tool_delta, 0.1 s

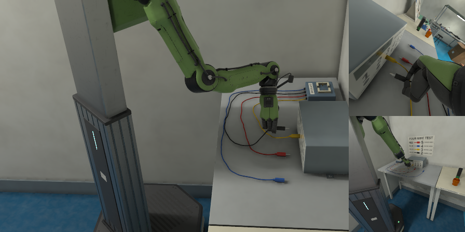R 276 1026 1378, 9 99 3, -22 5 -97, 0, tips 17 37 106, 19 54 108, 7 45 66, -10 41 59. Base. Camera 1061, -5 56 83, 100 9 0

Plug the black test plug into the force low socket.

R505500502500502500501t500502499i500497498m500500500r500500500 B500500500
